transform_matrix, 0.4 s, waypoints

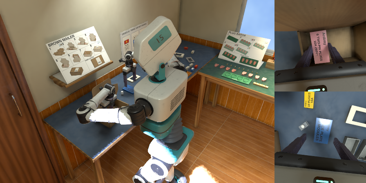R 544 -333 94, 0 2 -100, -4 -100 -2, 106. L 465 56 58, 20 0 -98, -2 -100 0, 57. Base. Camera -486 932 1167, 49 -65 -58, -81 -58 -4
right matrix: 0.999 -0.041 0.004 0.544 -0.041 -0.999 0.022 -0.333 0.003 -0.022 -1.000 0.094; gripper: 0.106
left matrix: 0.979 -0.016 0.204 0.465 -0.016 -1.000 -0.001 0.056 0.204 -0.002 -0.979 0.058; gripper: 0.057
base: 0.000 0.000 0.000

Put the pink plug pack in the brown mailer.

right matrix: 0.999 -0.043 0.004 0.558 -0.043 -0.999 0.000 -0.340 0.004 0.000 -1.000 0.089
left matrix: 0.979 -0.017 0.205 0.465 -0.016 -1.000 -0.003 0.056 0.205 -0.001 -0.979 0.021; gripper: 0.070
